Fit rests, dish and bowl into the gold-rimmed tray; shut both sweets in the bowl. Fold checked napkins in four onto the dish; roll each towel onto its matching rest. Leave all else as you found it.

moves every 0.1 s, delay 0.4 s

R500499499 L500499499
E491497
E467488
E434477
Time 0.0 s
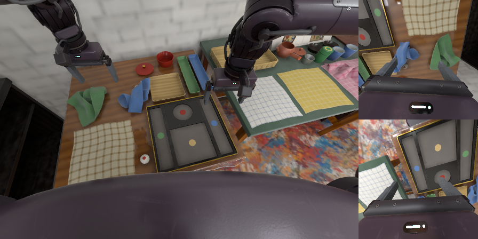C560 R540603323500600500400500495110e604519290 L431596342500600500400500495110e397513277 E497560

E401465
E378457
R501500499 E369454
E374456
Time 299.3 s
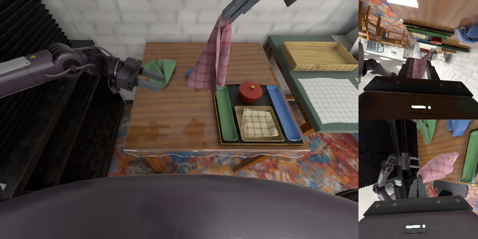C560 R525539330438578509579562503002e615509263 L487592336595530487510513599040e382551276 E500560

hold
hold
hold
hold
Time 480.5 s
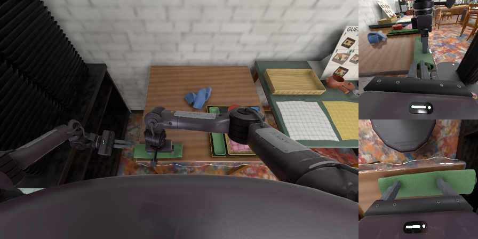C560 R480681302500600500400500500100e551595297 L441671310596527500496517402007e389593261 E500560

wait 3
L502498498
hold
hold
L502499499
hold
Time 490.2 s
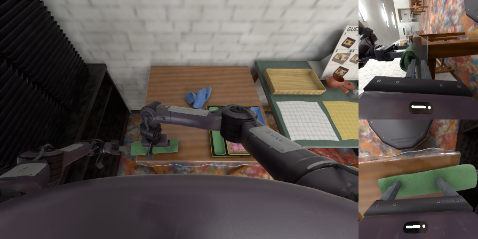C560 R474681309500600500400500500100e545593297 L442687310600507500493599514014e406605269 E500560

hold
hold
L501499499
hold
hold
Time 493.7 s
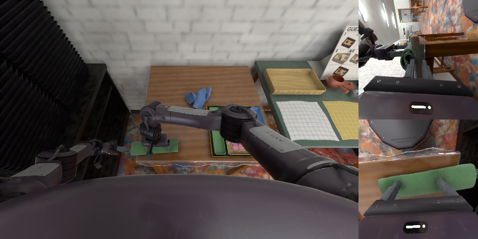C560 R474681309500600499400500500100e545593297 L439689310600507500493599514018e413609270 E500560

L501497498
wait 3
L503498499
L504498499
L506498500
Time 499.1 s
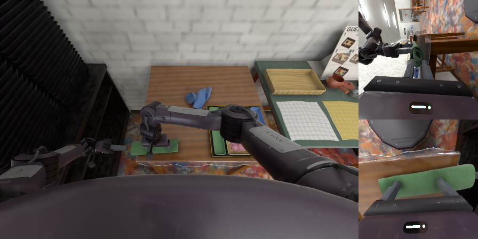C560 R474681309500600500400500500100e545593297 L433683310600506500494599514020e404604268 E500560

R502501508
R501501508
R501500508
R502500507
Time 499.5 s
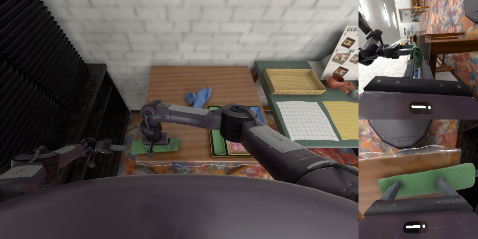C560 R475681311500600500400500500100e545592297 L433683310600506500494599514020e404604268 E500560

R502501507
R502500508
R502500508
R503501507
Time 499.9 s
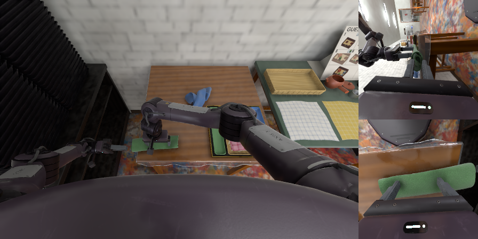C560 R475681315500600500400500500100e544591298 L433683310600506500494599514020e404604268 E500560

R502500504
R502500502501501500500
hold
hold
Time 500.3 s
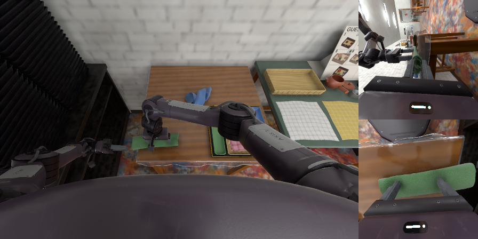C560 R475681318500600500400500500100e543591298 L433683310600506500494599514020e404604268 E500560

hold
hold
L501498499e497499500
R502500500 Le490498498
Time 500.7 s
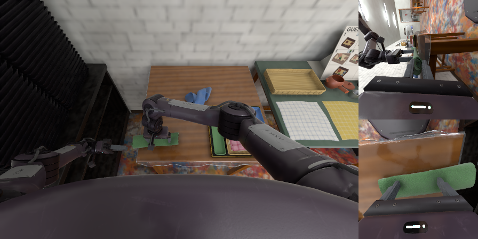C560 R475681319500600501400500500100e543590298 L433683310600506500494599514020e404604268 E500560

Re500503504 Le485497497
R502499500e500505504 Le483498497
Re501508503 Le483499495
Re501510503 Le483500496
Re501512504 Le482500495
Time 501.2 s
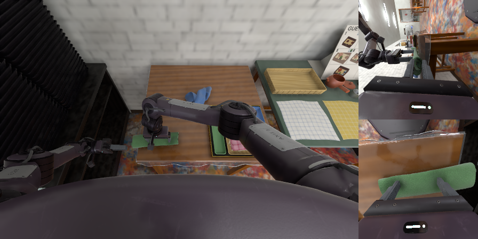C560 R475680319500600501400500500100e543589298 L433682310600506500494599514020e402602267 E500560

Re501513504 Le483502494
Re500513504 L500498499e485502495
Re500510505 Le487503495
R501500500e499504507 Le489504495
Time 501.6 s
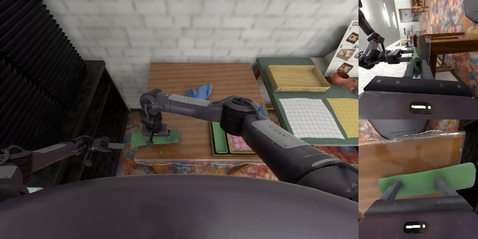C560 R475673319500600501400500500100e544586300 L433675310600506500494599514020e393594265 E500560

Re499499508 Le491504496
R502500500e499498508 Le493504496
Re499499506 L501500499e495505497
Re499499504 Le497504498
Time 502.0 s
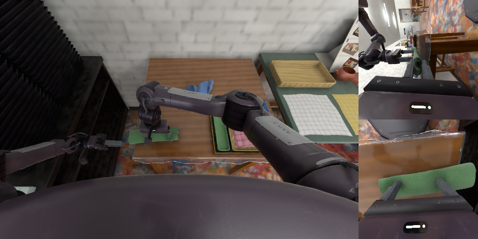C560 R475664319500600501400500500100e545583302 L433666310600507500493599514020e386586262 E500560

hold
Re499500501 Le500503500
hold
hold
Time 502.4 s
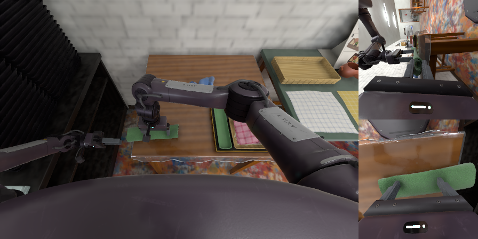C560 R475657319500600501400500500100e546576306 L433659310600506500494599514020e381580259 E500560

hold
hold
R501501500 L500501499501498499500
Re497495501 L499503498501496498500
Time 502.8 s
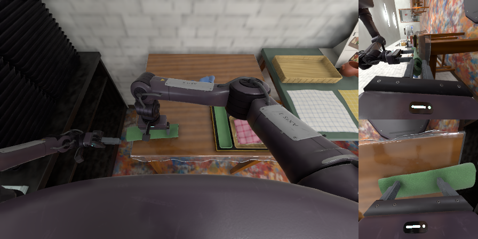C560 R475656319500600501400500500100e546575306 L433658310600506500494599514020e381580259 E500560

R500501499 L498504497500494497500
R499501499e496494501 L497505497500493495500
R498501500e494491502 L496505497501493494500
Re495491502 L496505498501493495500
R499501499 L496506499501493495500
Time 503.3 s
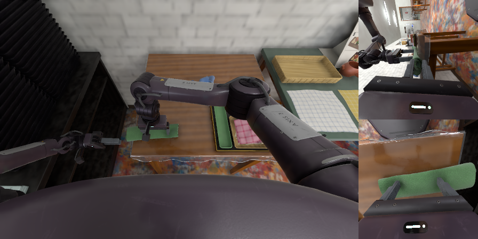C560 R475657319500600501400500500100e545574307 L432659310600505503495599514020e381581257 E500560

R498501499499500501500e495496500 L497506500502493494500
R498501499 L497506501502493494500
R498501499 L497506502502493495500
R495501499 L498506503503494495500
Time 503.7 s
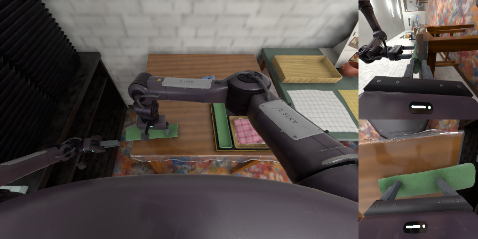C560 R474656320500600501400500500100e544570308 L430661309599497513501599515020e383587252 E500560

R491501499 L498505504503494494500
R488501499 L497505504503494494500
R487501499 L497505503502494495500
R489501499 L499504503502496496500
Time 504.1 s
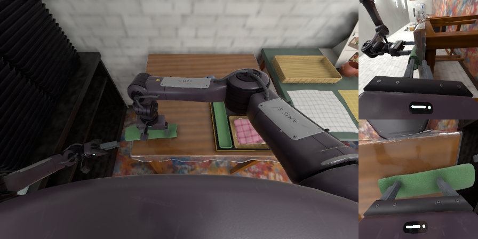C560 R473657319500600500400500500100e543570308 L428665310597488523508598518020e387595248 E500560

R493501499 L500502502501497497500
L500500501
hold
L501499499
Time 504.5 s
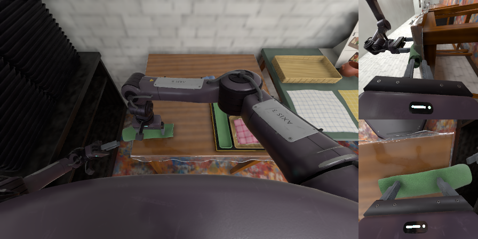C560 R468657320500600500400500500100e538569306 L427667312593479531514596523020e394603248 E500560

hold
R500501499500500500500
hold
hold
hold
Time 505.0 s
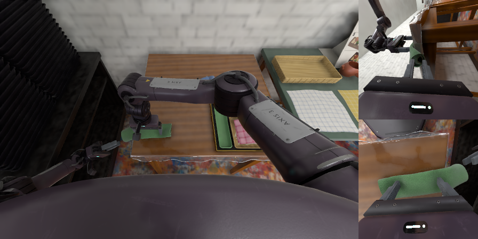C560 R466657320500600500400500500100e536569306 L426668312591476533516596524020e396605249 E500560

hold
hold
L500499501
hold
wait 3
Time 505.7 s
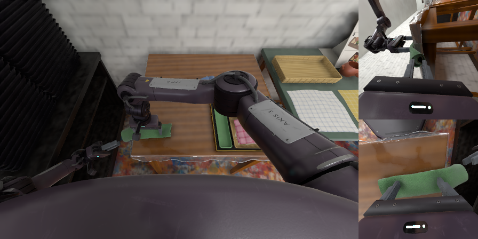C560 R466657320500600500400500500100e536569306 L426668312591476533516596524020e396605249 E500560

R501501499500498500500 L501501498501500499500
R501501499500495500500 L501502498501499499500
R500501499500493500500 L501503498
R501501498500491500500 L500503497500499499500
R501501498500490500500 L500503498501498498500
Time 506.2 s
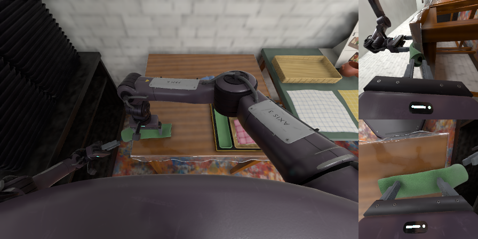C560 R466657320500600500400500500100e536569306 L426669313591476533516596524020e397605250 E500560

R501501499500491500500 L500503498
R501501499500493500500 L501503498500499499500
R502501499500495500500
R502501498500497500500
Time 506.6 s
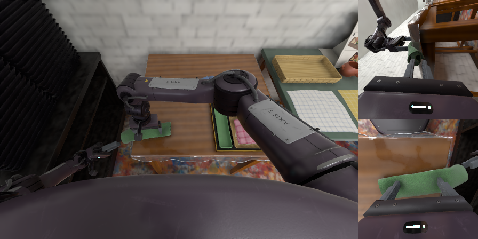C560 R466657320500600500401500489100e535569306 L426670312590474534518595525020e399607251 E500560

hold
L501499499
hold
hold
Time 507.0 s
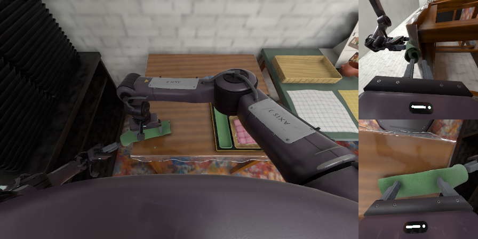C560 R466657320500600500402500480100e535568306 L426672312589473536519595526020e403609252 E500560

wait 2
L501498499501499500500
R501500499e498500500 Le494501497
Re499503501 L500498499500500500500e488501493
Re500506502 Le485502490
Re501508502 Le484504488
Re501510502 Le484505487
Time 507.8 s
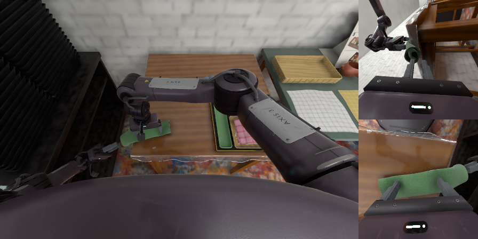C560 R466657320500600500402500480100e536568306 L426672312589472536518595527020e403610252 E500560

Re501510502 Le485506487
Re500510501 Le486507487
Re500509502 Le488507488
Re500506502 Le490508490
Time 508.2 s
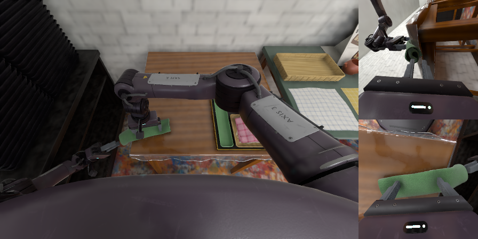C560 R466652320500600500402500480100e536565307 L426667312589472536519595526020e396605247 E500560

Re500503501 Le492507492
Re499502501 L501500499e494507494
R502501499 Le497506496
hold
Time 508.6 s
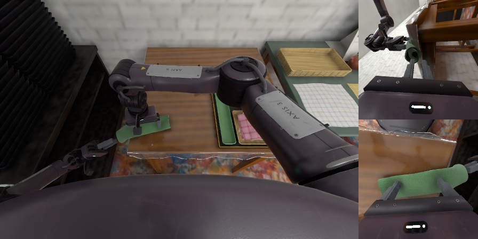C560 R466643320500600500402500480100e537561308 L426658312589473536518595526020e389599241 E500560

hold
hold
hold
hold
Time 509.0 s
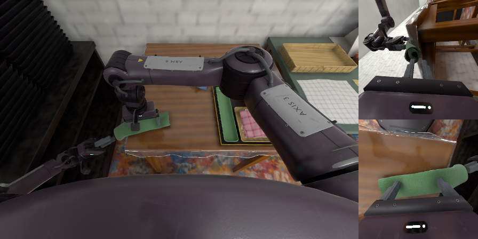C560 R466637320500600500402500480100e537556308 L426652312589473536519595526020e386596237 E500560

L502500499501500498500
L503502499502499496500
L505503499503499494500
L506503499503499492500
L507504499504499491500
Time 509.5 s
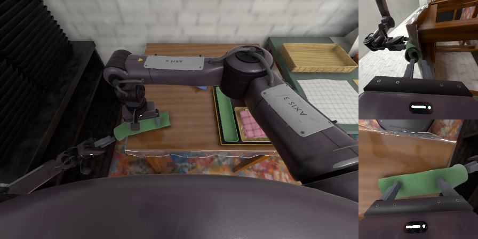C560 R466637320500600500402500480100e537556308 L426652312589472536519595526020e386596237 E500560

L507504499504499491500
L507504499504499491500
L506504498503499491500
L505503499503499493500
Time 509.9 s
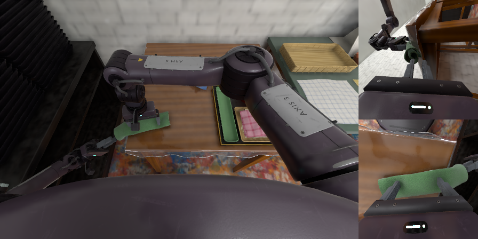C560 R466637320500600500402500480100e537556308 L427654312586463536527592530020e391601239 E500560

L504501499502500496500
L502500499501500498500
hold
hold
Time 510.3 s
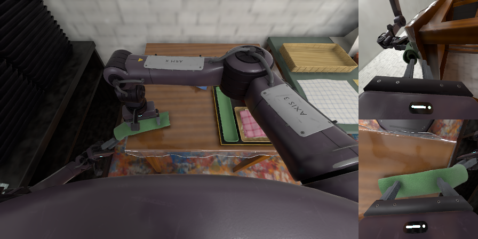C560 R466637320500600500402500480100e537556308 L430656311579450535539585536020e399608243 E500560

hold
hold
hold
hold
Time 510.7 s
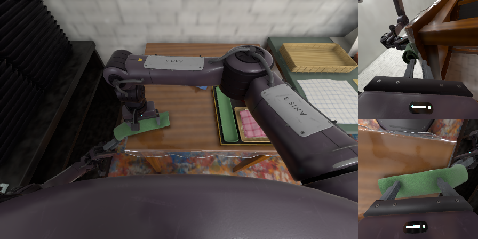C560 R466637320500600500402500480100e537556308 L431657311577446534542583537020e402611245 E500560

L502498500498502498496
L503498502496503497500
L505497503494505495500
L506497504492507494500
L506497504491507494500e502503505
L506496503491507494500e501504504
L505496503492508494500
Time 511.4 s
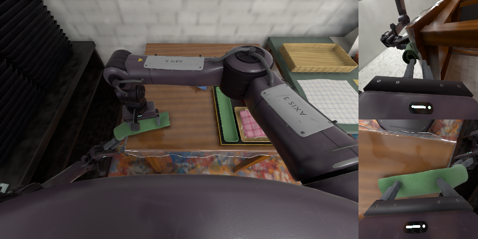C560 R466637320500600500402500480100e537556308 L431656312576445534545583534020e402611246 E500560

L506496504492508494500
L507496504492507494500
L506496504493506494500
L507495503495504496500
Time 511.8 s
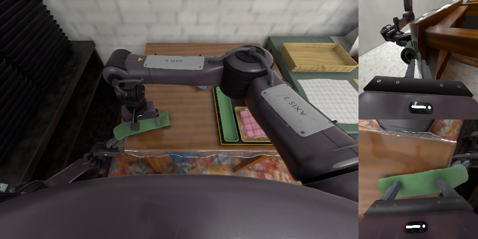C560 R466637320500600500402500480100e537556308 L433655313574442533555581518016e403611247 E500560

L508494502498502499500
L507493502500501500500
L507493502
L506494502500500500500
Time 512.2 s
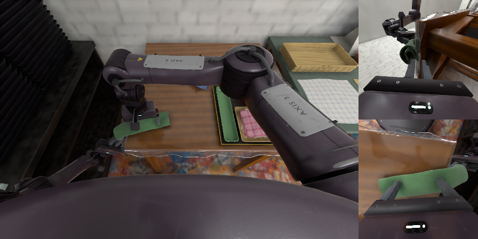C560 R466637320500600500402500480100e537556308 L436653316572439532565576501016e404611250 E500560

L504496501
hold
hold
hold
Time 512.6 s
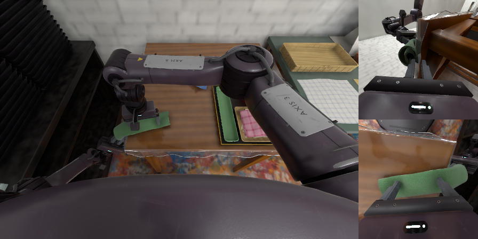C560 R466637320500600500402500480100e537556308 L439651317572438532565576499016e403611249 E500560

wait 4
L503498499500500500495
L505497499
L504498498
hold
hold
